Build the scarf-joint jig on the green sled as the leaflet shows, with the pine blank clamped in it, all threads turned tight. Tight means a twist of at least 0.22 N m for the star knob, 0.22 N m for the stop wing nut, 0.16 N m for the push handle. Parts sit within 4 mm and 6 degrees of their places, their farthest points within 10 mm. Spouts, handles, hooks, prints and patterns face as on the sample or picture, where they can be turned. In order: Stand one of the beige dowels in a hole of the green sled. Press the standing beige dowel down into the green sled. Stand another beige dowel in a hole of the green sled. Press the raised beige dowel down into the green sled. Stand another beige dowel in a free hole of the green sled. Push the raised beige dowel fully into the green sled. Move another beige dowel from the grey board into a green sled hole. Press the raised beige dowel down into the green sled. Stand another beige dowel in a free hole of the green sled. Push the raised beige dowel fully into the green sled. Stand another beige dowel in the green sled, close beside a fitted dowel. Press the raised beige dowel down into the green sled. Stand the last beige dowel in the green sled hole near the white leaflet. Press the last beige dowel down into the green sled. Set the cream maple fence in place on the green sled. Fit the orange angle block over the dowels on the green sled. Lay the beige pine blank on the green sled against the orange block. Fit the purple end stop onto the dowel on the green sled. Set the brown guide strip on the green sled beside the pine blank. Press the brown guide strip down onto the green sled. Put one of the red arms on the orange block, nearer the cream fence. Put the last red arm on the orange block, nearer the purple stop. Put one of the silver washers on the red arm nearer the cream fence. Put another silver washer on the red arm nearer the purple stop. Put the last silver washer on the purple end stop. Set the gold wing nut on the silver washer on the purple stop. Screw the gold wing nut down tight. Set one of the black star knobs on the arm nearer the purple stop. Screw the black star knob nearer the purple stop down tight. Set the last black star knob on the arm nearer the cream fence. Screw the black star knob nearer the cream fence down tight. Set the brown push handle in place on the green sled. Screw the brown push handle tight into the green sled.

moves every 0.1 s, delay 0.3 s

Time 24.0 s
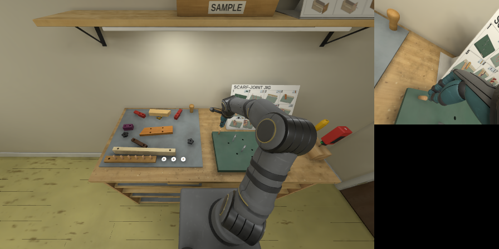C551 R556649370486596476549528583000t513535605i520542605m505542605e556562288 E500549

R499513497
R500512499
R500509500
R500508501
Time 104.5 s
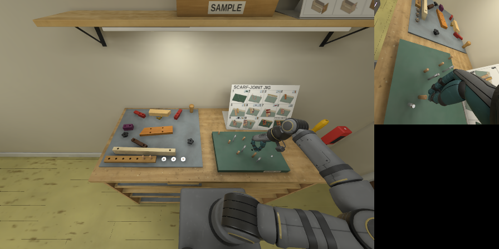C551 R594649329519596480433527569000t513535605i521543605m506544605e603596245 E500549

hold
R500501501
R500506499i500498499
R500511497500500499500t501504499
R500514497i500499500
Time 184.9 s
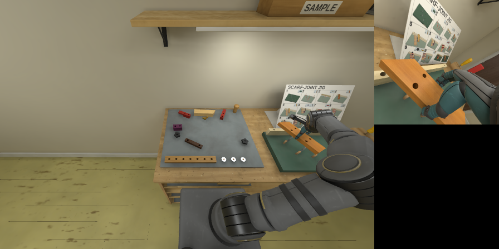C551 R656640343500600500591500542051t513507605i520570605m506571605e590574267 E500549

hold
hold
hold
hold
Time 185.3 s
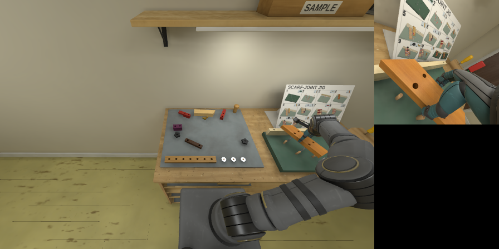C551 R660644342500600500591501542051t513507605i520570605m506571605e592577268 E500549

R499499501
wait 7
R500503501
R500506502
R500508502
R500507501
R499505500
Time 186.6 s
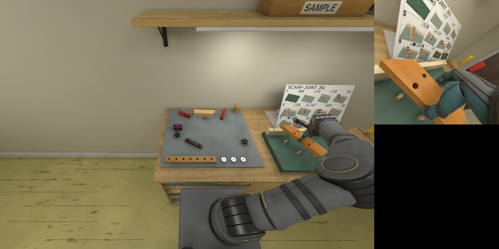C551 R660644342500600500591500542051t513507605i520570605m506571605e592577268 E500549

R499504500
R499503500
R500503500
hold
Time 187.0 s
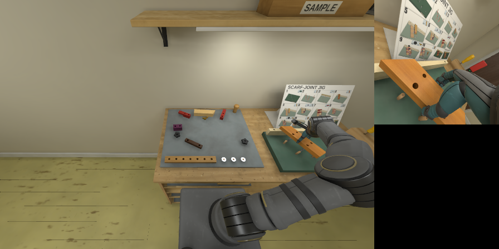C551 R660647342500600500591500542051t513507605i520570605m506571605e593578268 E500549

R500502500
hold
hold
hold
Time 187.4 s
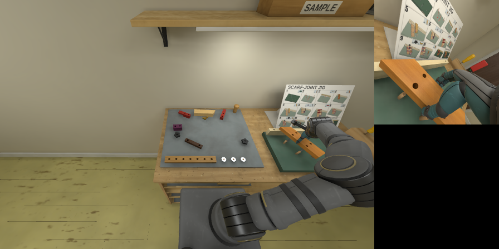C551 R660648342500600500591500542051t513507605i520570605m506571605e593578269 E500549

hold
R500500500
R500502500
R500505499500500501500
R499506499
R499507499
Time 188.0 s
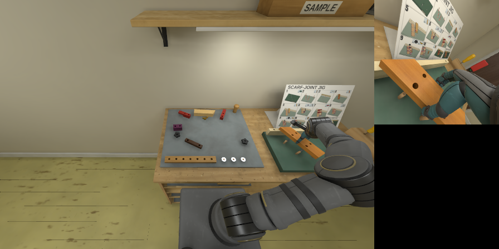C551 R660648342500600500591500542051t513507605i520570605m506571605e593578269 E500549

R499507500
R500507500
R500507501
R500507501
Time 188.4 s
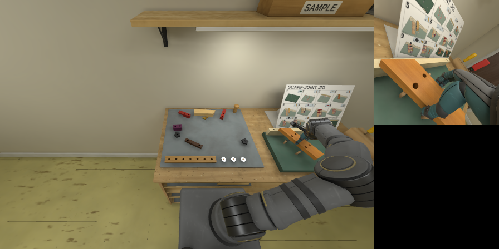C551 R660650342499600500591501542051t513507605i520570605m506571605e593579269 E500549

R500507501
R499507501
R499507502
R499507502500499500500e503505499
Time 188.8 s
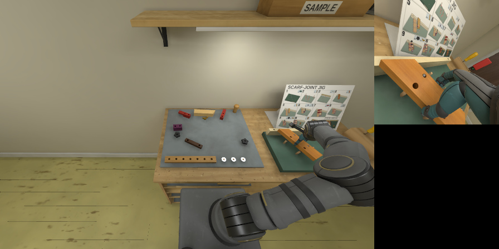C551 R660653342499600500591501542051t513507605i520570605m506571605e594579269 E500549

R500506501
R500504500
R500503500
R499504501
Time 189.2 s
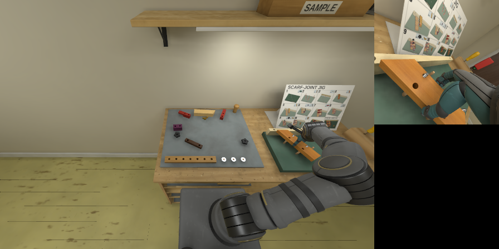C551 R660655342499600500591501542051t513507605i520570605m506571605e594580270 E500549

R500505501t502520498i500490499m499490498
R500506501
R500506500
R499508500
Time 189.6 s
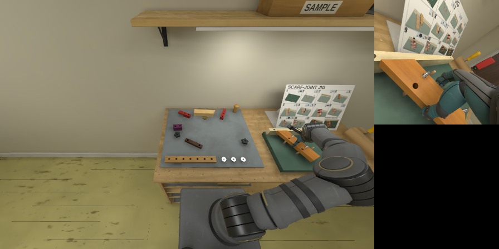C551 R660657342499600500591501542051t513507605i520570605m506571605e595581269 E500549

R500499501
hold
hold
hold
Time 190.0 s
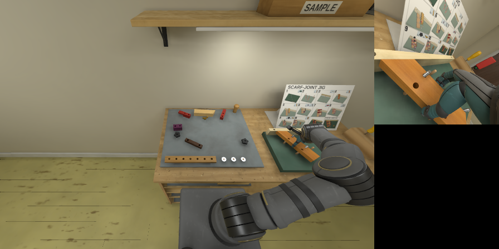C551 R661658342499600500591501542051t513507605i520570605m505570605e595582270 E500549

hold
hold
R500497500500501500500
R500496500
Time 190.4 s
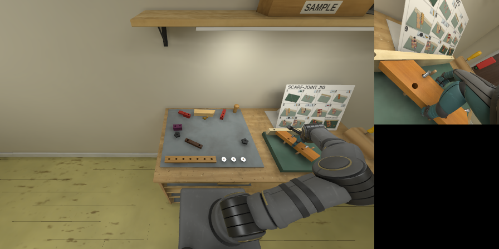C551 R660657342499600500591501542051t513507605i520570605m505570605e595582270 E500549

R500494500
R500494500500501500500
hold
R500495500
hold
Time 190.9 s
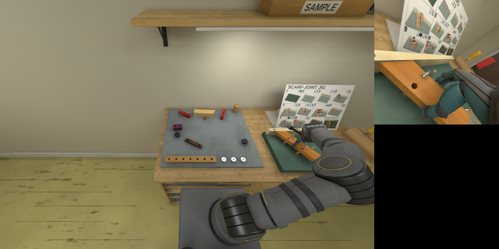C551 R660657342499600499591501542051t513507605i520570605m505570605e595581270 E500549

hold
hold
hold
hold
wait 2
